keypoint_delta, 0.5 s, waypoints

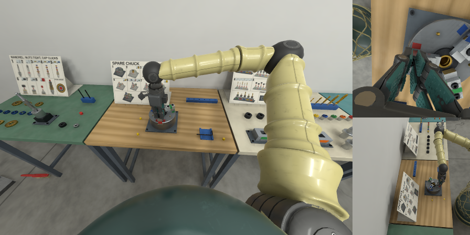R -91 438 459, 0 100 0, 18 0 98, 8. Base. Head -15 45. Camera 1426, 0 71 71, 100 0 0

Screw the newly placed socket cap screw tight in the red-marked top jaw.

R500500499511500510490500493 B500500500 E501500
